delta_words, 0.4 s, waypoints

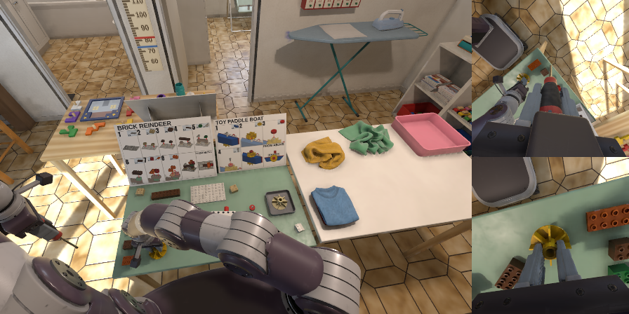R -306 868 271, 0 100 0, -100 0 -9, 23. L -498 567 222, 1 100 2, -77 0 64, 30. Base. Camera 900, 0 77 64, 100 0 0

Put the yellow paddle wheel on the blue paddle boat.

R right 8 up 32 away 4 close 23 L right 0 close 9 B500500500
